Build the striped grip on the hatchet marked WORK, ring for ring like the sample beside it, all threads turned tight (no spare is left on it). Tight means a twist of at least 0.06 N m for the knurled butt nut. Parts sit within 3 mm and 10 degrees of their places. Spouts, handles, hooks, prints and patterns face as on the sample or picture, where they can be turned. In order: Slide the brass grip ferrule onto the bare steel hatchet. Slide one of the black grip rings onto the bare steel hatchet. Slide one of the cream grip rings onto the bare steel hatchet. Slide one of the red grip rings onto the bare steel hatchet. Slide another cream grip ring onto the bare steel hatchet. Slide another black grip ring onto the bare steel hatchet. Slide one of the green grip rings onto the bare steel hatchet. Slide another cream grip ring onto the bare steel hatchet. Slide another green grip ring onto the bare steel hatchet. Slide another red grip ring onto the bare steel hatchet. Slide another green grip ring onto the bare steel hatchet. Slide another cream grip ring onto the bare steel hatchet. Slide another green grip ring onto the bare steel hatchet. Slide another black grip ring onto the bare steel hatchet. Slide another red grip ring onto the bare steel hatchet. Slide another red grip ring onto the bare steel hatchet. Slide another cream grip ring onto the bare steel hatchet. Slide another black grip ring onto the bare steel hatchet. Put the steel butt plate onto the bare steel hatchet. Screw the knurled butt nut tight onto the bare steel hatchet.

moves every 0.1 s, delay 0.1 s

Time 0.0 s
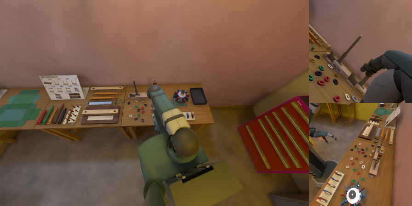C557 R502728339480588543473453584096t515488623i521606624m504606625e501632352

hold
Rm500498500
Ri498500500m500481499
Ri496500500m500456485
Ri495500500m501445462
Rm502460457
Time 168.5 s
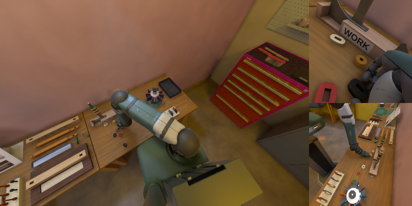C557 R418744343476596484443499582023t516520606i517573607m507543572e461607322

R503502500488523522500t501503500i501495500m500500502
R502501500493515517500
R501501500497507509500t501505500i501495500
Ri500496500
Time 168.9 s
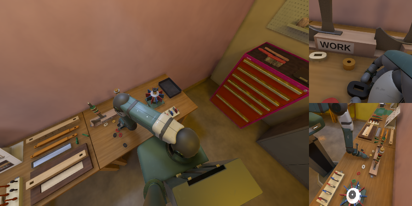C557 R418745343445582483470500595018t517523606i517568607m506543574e461615323

R500500500i500496500
R500500500500500500500t500502500i500495500
Rt499499500i500499500m500500499
Rt499500499m500500497
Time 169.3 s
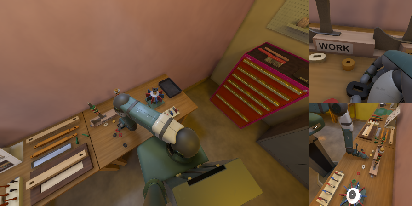C557 R417745343444581483471500596014t517525607i518564608m506543574e461616323

Rt500503499i500497499
Rm500500497
Rm500500497
R500500500502496495500
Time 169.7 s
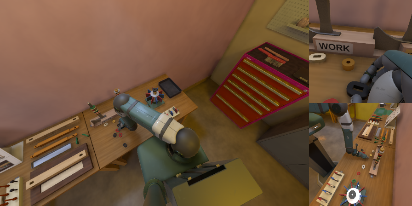C557 R417745343444581483471500596013t517526606i517565608m506543571e461616323

R499500500504492490500
R499501500506487486500
R499501500508484483500
R499501500507485485500
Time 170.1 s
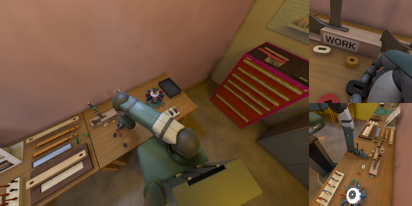C557 R418745343460590482458499591012t518527606i517565608m506543569e461613323

R499500500505489490500
R499489500503494495500
R496474502
R489459506500501501500
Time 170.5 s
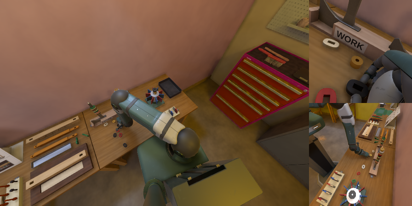C557 R418742343474595483446500584012t518527607i517565608m506543569e461607322

R482450511499502502500
R478446513499502501500
R477444513498502501500
R477444513498502502500
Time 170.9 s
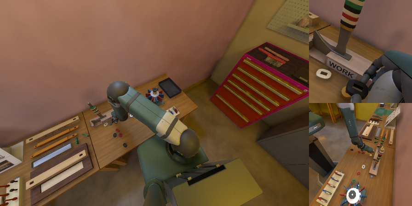C557 R410721348472594483448500585012t518527607i517565608m506543569e463590321

R476444514499502502500
R476444514499502502500
R476444514499502502500
R477445513499502502500
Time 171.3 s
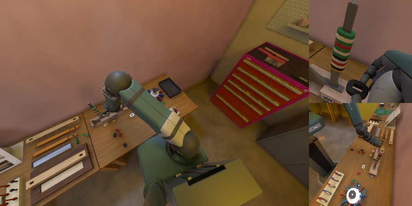C557 R400697354468593482450500587012t518527607i517565608m506543569e469574317

R476445514499502502500
R475447515499502502500
R474451515499502502500
R476466514499502502500
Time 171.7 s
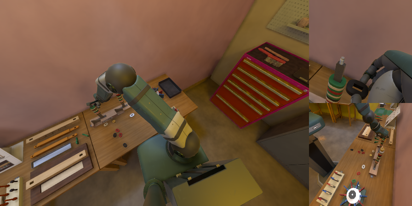C557 R390674360465592481453500588012t518527607i517565608m506543569e474563313

R479480513
R487492508
hold
R500500500500500501500
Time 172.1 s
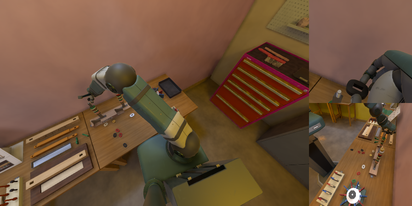C557 R383666364464591481454500589012t518527607i517565608m506543569e474563312

hold
R499501499
R495501494501497499500
R492501489501495497500
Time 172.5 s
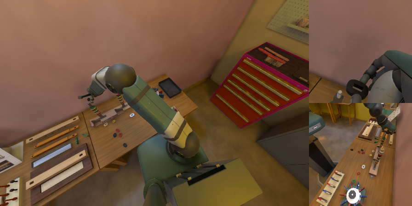C557 R382667364463591481454500589012t518527607i517565608m506543569e474563312

R490501487502494497500
R491501489502494497500
R494502493
R498502497
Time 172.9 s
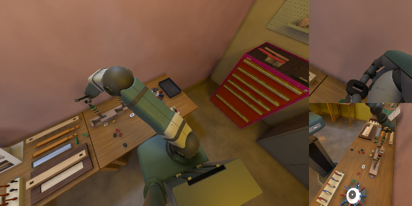C557 R379667360469593481447500585012t518527607i517565608m506543569e472564311

R500503499
R500503500
R500504500
R500506500
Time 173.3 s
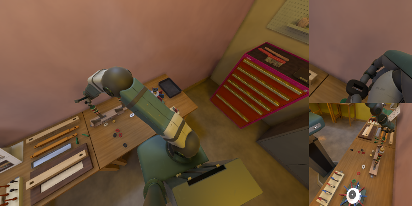C557 R378669359469593480446500584012t518527607i517565608m506543569e471565311

R500508500
R500509500499502501500
R501510500497507506500
R501512500495511510500
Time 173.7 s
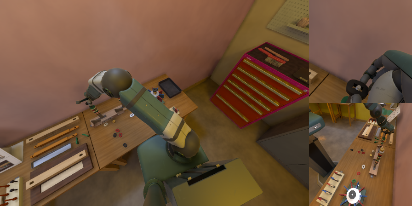C557 R378672359468593480447500585012t518527607i517565608m506543569e470567311

R501522500496508508500
R500531500498503503500
R500529500
R500519500
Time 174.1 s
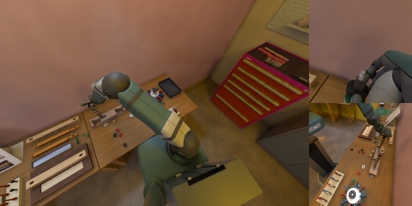C557 R378682359457588479456500590012t517527606i517565608m506543569e468572313

R500508500
R500503500
hold
hold
Rt499500500i501498499
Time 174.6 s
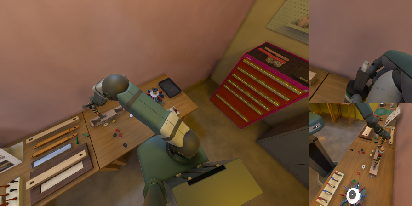C557 R378685359457588479456500590012t517527606i517565608m506543569e466575314

R500501500500499499500t499500500i500499500
Rt500498500i500502500
R502500501501499499500t500499500
R512498506500502500500t500497500i499503500
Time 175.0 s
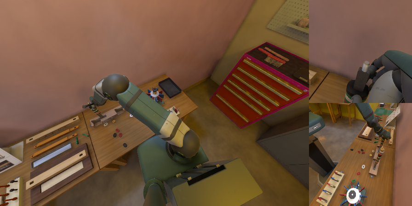C557 R378685359458588479455500589014t517525607i517566608m506543569e466575314

R524498510499505501500t500494500i499507500m500500501
R536508507499506502500t499494500i499508500m500500503
R544521501499506502500m500500504
R549533495499505501500
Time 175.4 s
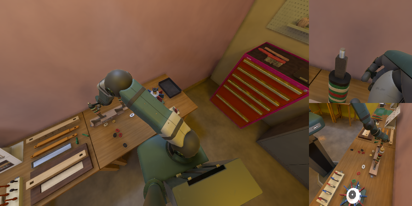C557 R389687361455588481461500592024t516520607i516574608m506543571e469572316

R551537493500505501500m500500502
R552539495500506501500
R553538499499507501500m500500501
R554538504499509501500
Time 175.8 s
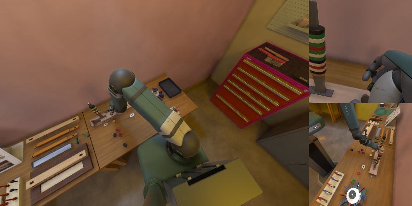C557 R411703359452587485469500595025t516519607i516575608m506543573e471575321

R553536509499510502500
R554535512500511502500
R554535514500511501500
R555535515500512501500
